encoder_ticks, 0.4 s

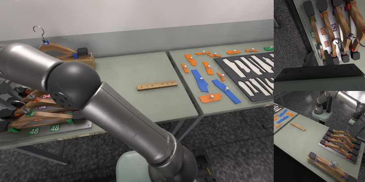R joints -55 42 16 52 -11 87 -10, 337 566 225, 0 0 -100, 98 -21 0, 32. Torso joints 422. Base. Camera 7 138 626, 61 -10 -79, -16 -99 0
1422,2524,2229,2644,1926,3039,1931,32,422,0,0,2048

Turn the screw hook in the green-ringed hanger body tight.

1419,2522,2229,2603,1927,3083,1927,32,422,0,0,2048
